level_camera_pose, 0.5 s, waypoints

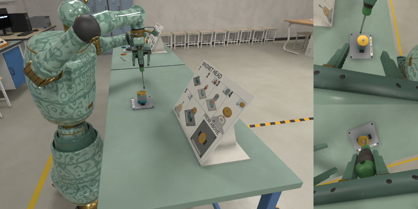R -86 284 993, 5 100 1, 5 0 -100, 32. L -97 333 1108, -2 68 -74, -100 0 3, 72. Base. Camera 540, -1 48 88, 100 2 0
R479571498505600501505500400032 L476583527498568426400500503072 B500500500

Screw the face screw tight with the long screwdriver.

R477571503501600500505500400000 L476583527498568426400499503072
